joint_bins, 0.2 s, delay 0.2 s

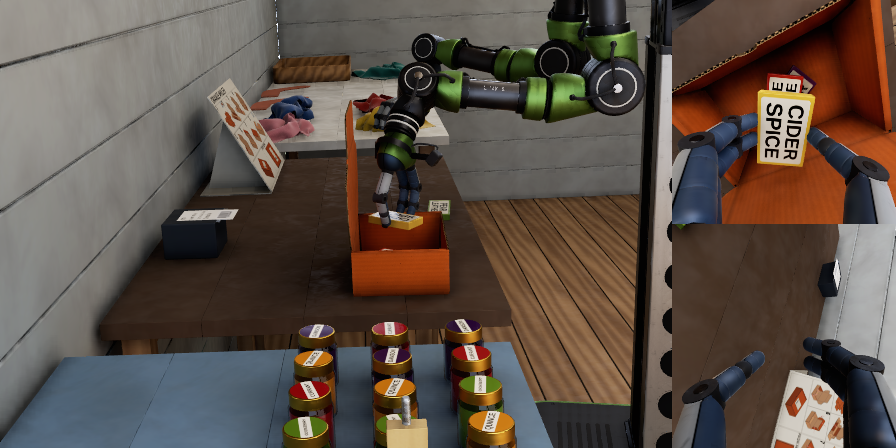R joints 24 -2 102 13 -95 -67, 516 -274 936, 57 57 -59, 42 42 81, 42, tips 0 -30 145, 12 29 147, -12 29 147. L joints 6 -13 111 -36 -76 -114, 412 318 890, 5 1 -100, 37 93 3, 49, tips 0 32 145, 12 -34 147, -12 -34 146. Torso joints 738. Base. Camera 167 1892 1326, 21 -94 -27, -98 -21 -5

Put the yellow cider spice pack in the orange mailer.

128 128 128 128 128 128 84 128 128 128 128 128 128 128 128 128 128 129 121 126 133 133 70 128 128 128 128 128 128 128 128 128 128 128 128 128
